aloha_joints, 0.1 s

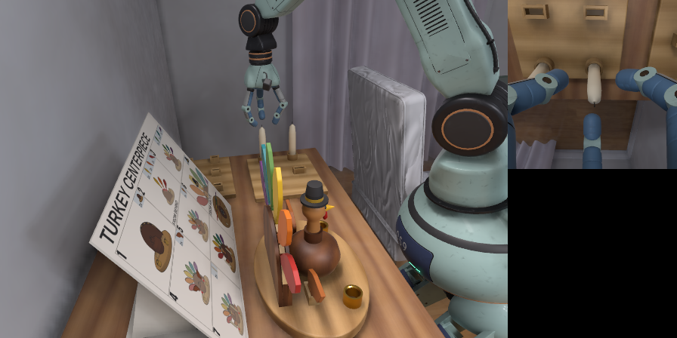R joints 45 15 102 9 57 -21, 320 -324 164, -1 1 -100, 88 -48 -1, 48, tips 0 -32 147, 28 16 146, -28 16 146. Torso joints 202. Base. Camera 427 559 481, -7 -88 -47, -99 11 -6
[0.790, 0.257, 1.781, 0.154, 0.989, -0.366, 0.34, 0.000, -0.032, 0.147, 0.028, 0.016, 0.146, -0.028, 0.016, 0.146, 0.202, 0.000, 0.000, 0.000]

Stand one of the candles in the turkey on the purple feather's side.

[0.823, 0.333, 1.729, 0.162, 0.962, -0.389, 0.34, 0.000, -0.032, 0.147, 0.028, 0.016, 0.147, -0.027, 0.016, 0.146, 0.202, 0.000, 0.000, 0.000]
